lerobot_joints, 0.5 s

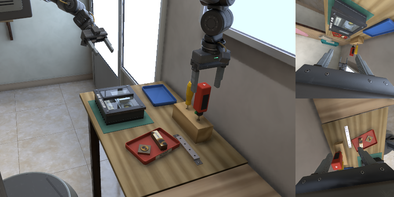R joints 100 67 -122 75 -68 9 28, 468 -626 268, 2 -1 -100, -94 34 -2, 80. L joints 60 21 -93 89 -24 10 51, 462 -86 220, -9 -88 -47, 99 -10 0, 70. Torso joints 910. Base. Camera -219 -1026 658, 63 59 -50, 71 -70 6
{"right_j1.pos": 100.4, "right_j2.pos": 67.5, "right_j3.pos": -121.6, "right_j4.pos": 75.3, "right_j5.pos": -68.5, "right_j6.pos": 8.7, "right_j7.pos": 28.4, "right_grip.pos": 72, "left_j1.pos": 60.0, "left_j2.pos": 20.8, "left_j3.pos": -93.0, "left_j4.pos": 89.3, "left_j5.pos": -24.3, "left_j6.pos": 10.2, "left_j7.pos": 50.9, "left_grip.pos": 63, "t1.pos": 910.4, "forward.pos": 0.0, "left.pos": 0.0, "turn_left.pos": 0.0}

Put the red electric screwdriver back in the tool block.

{"right_j1.pos": 100.8, "right_j2.pos": 68.8, "right_j3.pos": -121.7, "right_j4.pos": 75.7, "right_j5.pos": -68.9, "right_j6.pos": 8.4, "right_j7.pos": 27.5, "right_grip.pos": 72, "left_j1.pos": 60.0, "left_j2.pos": 20.8, "left_j3.pos": -93.0, "left_j4.pos": 89.4, "left_j5.pos": -24.3, "left_j6.pos": 10.1, "left_j7.pos": 50.9, "left_grip.pos": 63, "t1.pos": 910.4, "forward.pos": 0.2, "left.pos": 0.0, "turn_left.pos": 0.0}
